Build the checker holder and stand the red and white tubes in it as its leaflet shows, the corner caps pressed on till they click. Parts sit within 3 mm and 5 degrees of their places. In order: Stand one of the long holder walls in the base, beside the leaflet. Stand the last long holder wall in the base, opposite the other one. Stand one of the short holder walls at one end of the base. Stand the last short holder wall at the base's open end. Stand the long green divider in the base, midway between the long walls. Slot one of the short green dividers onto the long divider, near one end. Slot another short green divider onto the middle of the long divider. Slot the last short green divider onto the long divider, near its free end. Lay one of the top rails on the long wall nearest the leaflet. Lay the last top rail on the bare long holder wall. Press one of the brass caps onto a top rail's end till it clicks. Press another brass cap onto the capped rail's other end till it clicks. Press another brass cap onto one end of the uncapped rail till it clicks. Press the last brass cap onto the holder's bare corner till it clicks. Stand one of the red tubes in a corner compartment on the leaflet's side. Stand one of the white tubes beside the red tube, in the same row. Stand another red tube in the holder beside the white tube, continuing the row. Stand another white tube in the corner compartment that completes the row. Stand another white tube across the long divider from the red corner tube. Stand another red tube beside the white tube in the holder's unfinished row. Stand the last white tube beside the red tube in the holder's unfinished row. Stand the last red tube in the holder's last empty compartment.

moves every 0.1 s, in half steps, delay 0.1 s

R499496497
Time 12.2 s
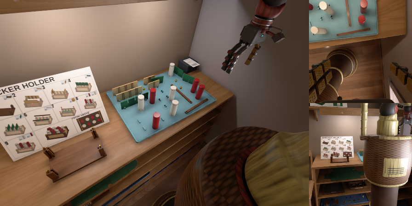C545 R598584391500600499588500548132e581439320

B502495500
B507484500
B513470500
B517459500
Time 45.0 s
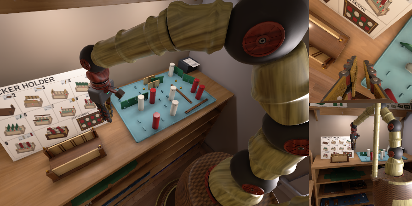C545 R460630357500600499547501588015e546518314

R554492581501564498500
R553490583503564499500
R551490582503566499500
R551492582503566499500
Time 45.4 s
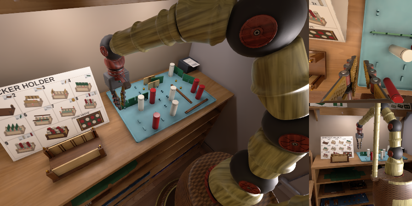C545 R471629376500600499583500555015e549518320

R551492582501564498500
R551494582500564500500
R551494582502566501500
R552494580503566499500
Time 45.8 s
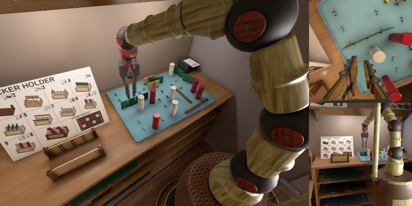C545 R481628394500600499600500508015e552519327

R552496580501564498500
R551500582501564498500
R551504582503566499500
R551508582503566499500
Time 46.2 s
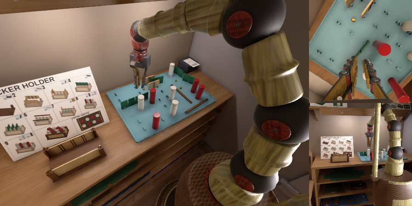C545 R492628412500600499591499459015e553522336

R553512583503564499500
R555522584503558499500
R554530586502548501500
R547534574500532500500
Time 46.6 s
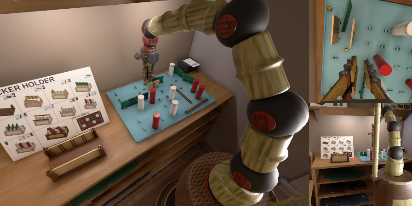C545 R503633431500600499563499423015e554528348

R537530559501516498500
R524524538503506499500
R515516518
R507508504
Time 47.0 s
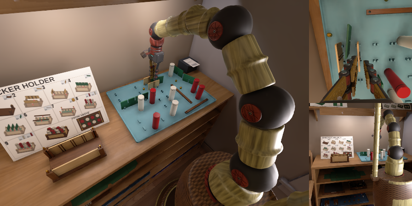C545 R510640443500600499553499415015e555533355

hold
hold
hold
hold
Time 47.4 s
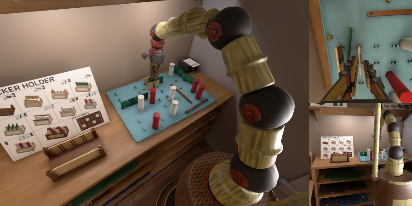C545 R510640443501600499554499416015e555533355

hold
R499496497
hold
hold
hold
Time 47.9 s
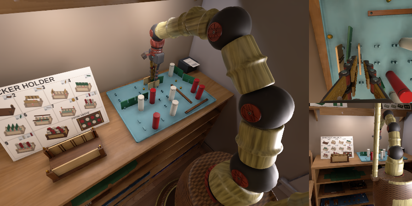C545 R510640443501600499554499416015e555533355

R503508499
R503520499
R503530499
R501532498502498501500
R501526498
